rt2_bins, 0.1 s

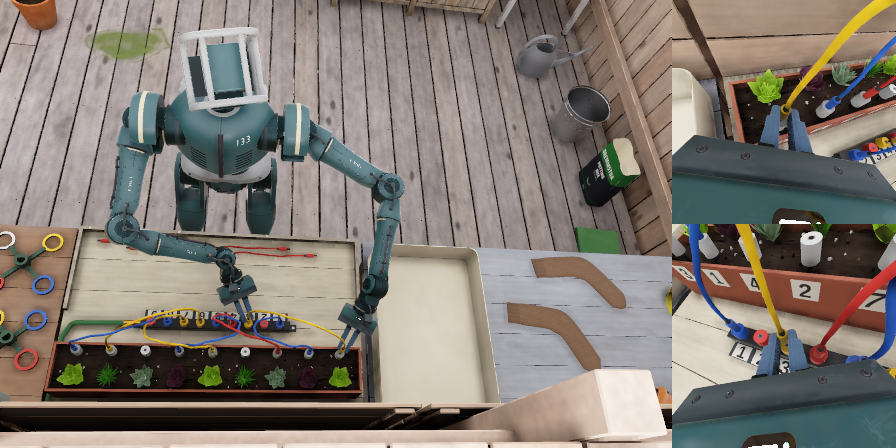R 511 96 87, 69 37 -62, 47 -88 0, 12. L 624 385 171, 70 -37 -61, -46 -89 0, 12. Base. Camera 1037 92 1775, -45 15 -88, 3 99 16

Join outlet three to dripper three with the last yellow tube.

0 128 128 126 128 128 128 255 128 128 126 128 128 128 255 128 128 128
